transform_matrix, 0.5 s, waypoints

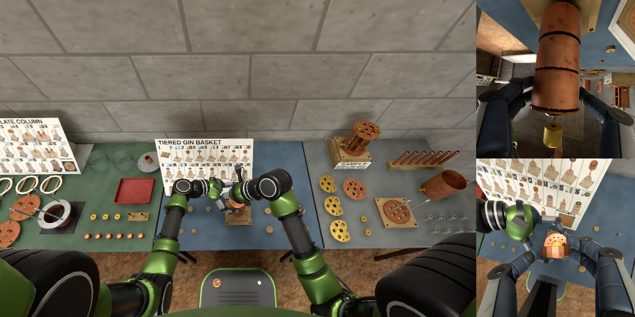R 417 0 273, 42 14 -90, 35 -94 1, 36, tips 0 -27 145, 12 25 146, -12 27 147. L 420 1 150, -29 -82 -50, 94 -33 0, 58, tips 0 39 144, 12 -38 146, -12 -36 146. Base. Head 0 58. Camera 102 0 1000, 53 0 -85, 0 -100 0
right matrix: 0.840 0.347 0.417 0.417 0.317 -0.938 0.144 0.000 0.441 0.011 -0.898 0.273; gripper: 0.036; thumb: 0.000 -0.027 0.145; index: 0.012 0.025 0.146; middle: -0.012 0.027 0.147
left matrix: 0.169 0.943 -0.287 0.420 0.471 -0.333 -0.817 0.001 -0.866 0.003 -0.500 0.150; gripper: 0.058; thumb: 0.000 0.039 0.144; index: 0.012 -0.038 0.146; middle: -0.012 -0.036 0.146
base: 0.000 0.000 0.000
head: -0.001 1.013

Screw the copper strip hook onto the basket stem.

right matrix: 0.840 0.347 0.418 0.417 0.316 -0.938 0.142 0.000 0.441 0.013 -0.898 0.267; gripper: 0.022; thumb: 0.000 -0.021 0.144; index: 0.012 0.022 0.146; middle: -0.012 0.021 0.146
left matrix: 0.168 0.945 -0.282 0.419 0.478 -0.328 -0.814 0.001 -0.862 0.002 -0.507 0.149; gripper: 0.043; thumb: 0.000 0.012 0.138; index: 0.012 -0.015 0.141; middle: -0.012 -0.014 0.142
